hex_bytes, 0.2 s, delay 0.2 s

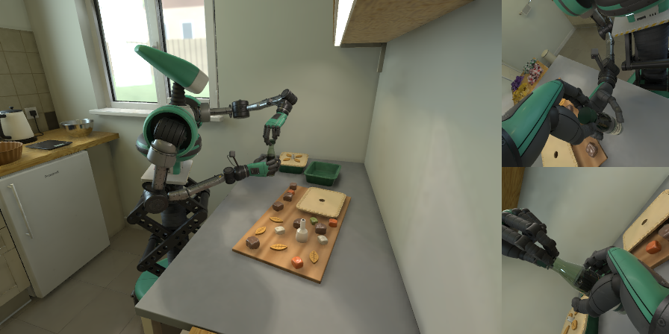R 99 399 1147, 60 -19 77, 78 -5 -62, 53, tips 15 13 124, 21 81 125, 4 81 126, -12 82 122, -27 84 109. L 94 319 1139, -1 100 0, 67 0 74, 22, tips 15 -27 124, 24 -64 125, 6 -63 125, -10 -41 56, -22 -42 51. Base. Camera 540, 0 36 93, 100 0 0

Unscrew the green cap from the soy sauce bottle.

78F7F586C80F6C5820718800800800800800800800800800800800800800800800800800800800800800EEE800800800800800800800800800800800800800800800800800800
